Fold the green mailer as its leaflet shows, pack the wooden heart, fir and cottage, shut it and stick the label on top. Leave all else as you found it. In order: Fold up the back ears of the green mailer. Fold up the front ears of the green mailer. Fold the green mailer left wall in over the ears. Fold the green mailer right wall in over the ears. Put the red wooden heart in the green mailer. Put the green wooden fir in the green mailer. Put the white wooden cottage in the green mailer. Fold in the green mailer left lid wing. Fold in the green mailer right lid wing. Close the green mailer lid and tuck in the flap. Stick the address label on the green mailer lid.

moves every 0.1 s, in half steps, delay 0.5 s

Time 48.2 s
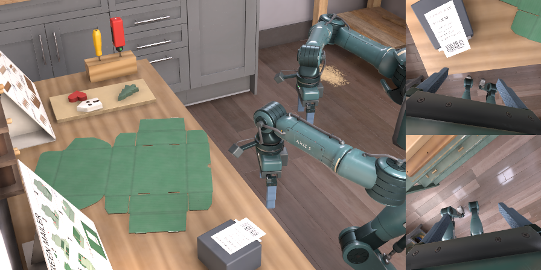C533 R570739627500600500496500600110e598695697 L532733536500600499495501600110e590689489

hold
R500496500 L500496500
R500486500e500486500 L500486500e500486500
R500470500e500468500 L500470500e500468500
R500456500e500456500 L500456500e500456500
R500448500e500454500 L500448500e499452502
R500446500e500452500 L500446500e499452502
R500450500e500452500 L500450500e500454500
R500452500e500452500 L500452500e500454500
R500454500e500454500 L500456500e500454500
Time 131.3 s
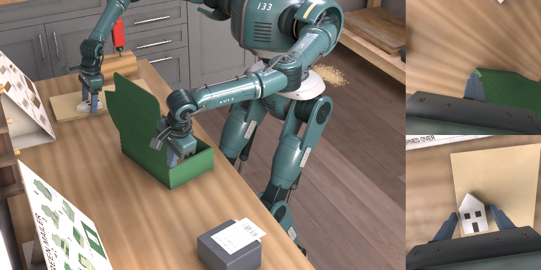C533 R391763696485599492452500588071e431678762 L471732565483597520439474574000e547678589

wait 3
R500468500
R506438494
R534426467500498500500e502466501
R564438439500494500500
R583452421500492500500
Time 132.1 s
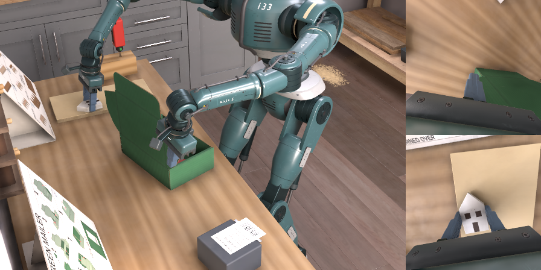C533 R391763696485599492452500588051e431678762 L471732565483597520439474574000e547678589

R591470416500494500500
R593474413500494500500
R596476413500492500500e493480428
R595476411500492500500e496478418
R593476413500492500500e501478415
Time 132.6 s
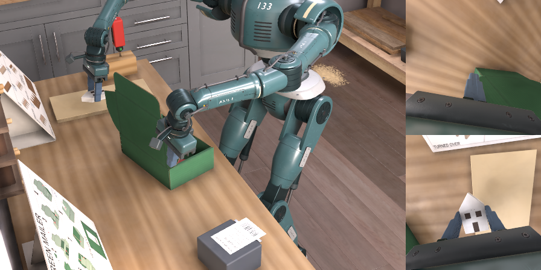C533 R402747685485598491449500586051e431671760 L472732565483597520439474574000e547677589

R588478410498492499500
R583482404499492497500
R571490396501492498500
R559500388500492500500
R552524393499494502500
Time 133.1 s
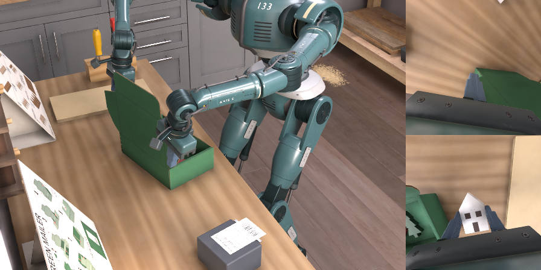C533 R428741662485598490444499583051e429666740 L471732565484597520439474574000e547678589

R541552409497494501500
R524588446
R506614480e515556467
R497602501
R496570502
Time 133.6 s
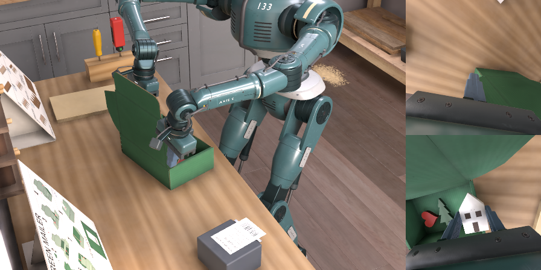C533 R447740634486599490438499579051e436667711 L471732565483597520439474574000e547677589

R499542502
R499522502
R499510502
R499506502500500500511
hold
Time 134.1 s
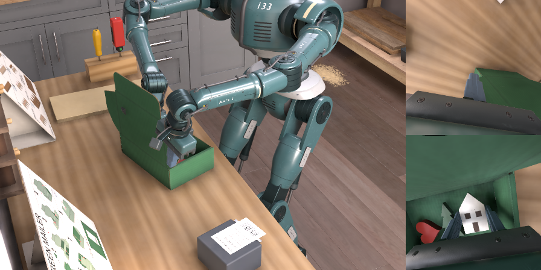C533 R450763627487598489437500578051e440680701 L471732565483597520439474574000e547677589

R499504502
hold
hold
hold
hold
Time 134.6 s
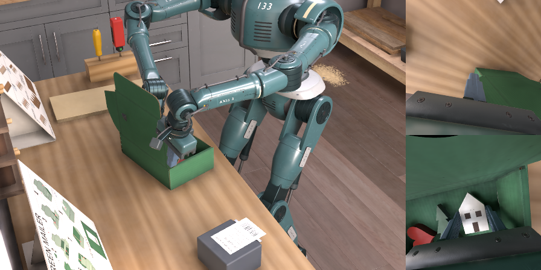C533 R450766627487598489437500578061e441682701 L471732565483597520439474574000e547677589

R500512500 L494500508
R500522500 L493500514498502499500
L505500518
R499524502 L523502515500500500500
L541502525499498504500
L547502538499498509500
L537502546496498514500
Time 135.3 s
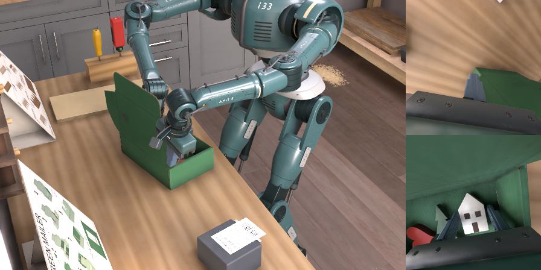C533 R450766627486598488437500578061e441682701 L471732567484597520439474575000e547677589

L522502550492498519500
L506500559487498523500e567496486
L496500564482498524500e550492493
L480500563477496523500e524494497
L467502557477494521500e496498499
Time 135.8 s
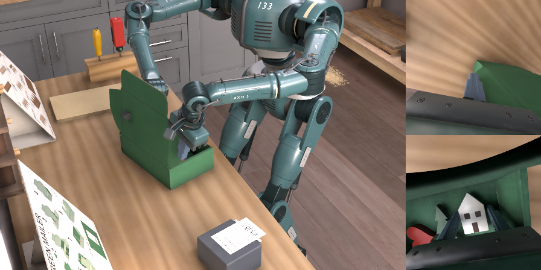C533 R450766627486598488437500578061e441682701 L480732575477596517439473575000e565678582

L452502547478496515500e466496504
L441502535480496508500e444492509
L429502520480496501500e425490515
L420502505482496498500e414494522
L421504486488498497500e424498524
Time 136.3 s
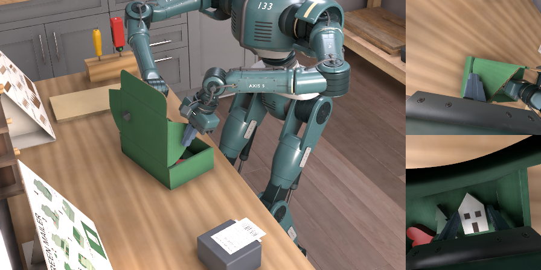C533 R450766627486598488437500578061e441682701 L478732591457590498442475578000e575677580

L429504473e440502522
L456502476
L482500488
hold
hold
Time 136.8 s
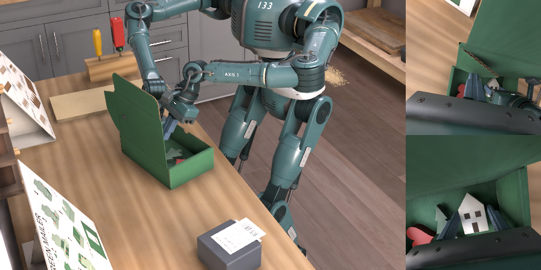C533 R450766627486598488437500578061e441682701 L460732595455587481440486579000e557675585

L499506494500498500500
hold
hold
L501506498
L525506509501500496500
R499518502 L552506523501500491500
